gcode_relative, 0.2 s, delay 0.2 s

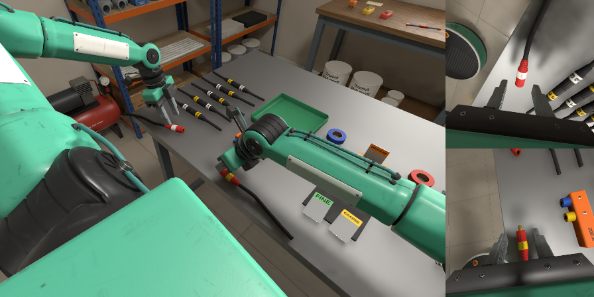R 396 389 928, -3 53 -85, 100 7 0, 46. L 386 660 925, 12 -22 -97, 87 49 0, 46. Camera 106 66 1450, 44 52 -73, 76 -65 0

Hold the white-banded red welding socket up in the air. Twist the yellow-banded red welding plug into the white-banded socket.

T1 G91 G1 X-0.9 Y-0.2 Z-20.6
T2 G91 G1 X-0.1 Y1.1 Z-20.3
